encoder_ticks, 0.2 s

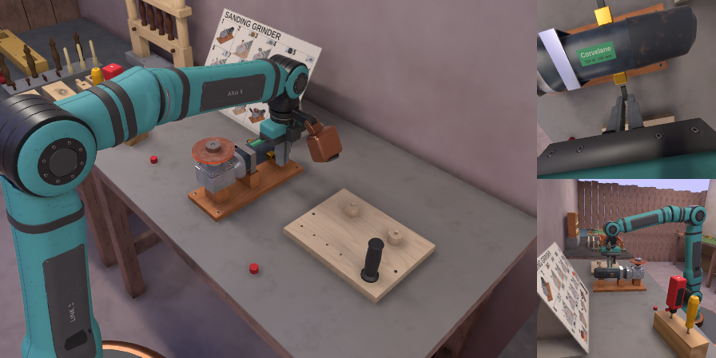R joints -38 5 101 0 74 97, 566 391 100, 0 0 -100, 86 51 0, 7. Base. Camera 341 -538 810, 16 76 -63, 98 -20 0
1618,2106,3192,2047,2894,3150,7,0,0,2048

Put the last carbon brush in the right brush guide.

1615,2107,3191,2047,2894,3138,0,0,0,2048
